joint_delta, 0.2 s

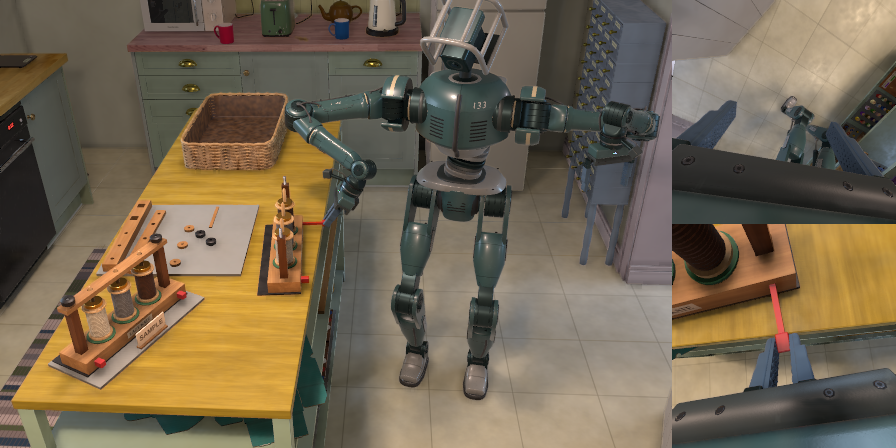R joints 91 62 -112 126 -124 98 139, 382 -350 33, 17 -52 -84, -95 -32 0, 15. L joints 114 97 -87 120 -79 115 -126, 289 442 219, 0 1 -100, 48 -87 -1, 110. Torso joints 409. Base. Camera 2194 269 1179, -81 -27 -52, -30 95 -3

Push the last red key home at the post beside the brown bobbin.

R501511499494493495488493 L500499500500500500501500 B500500500
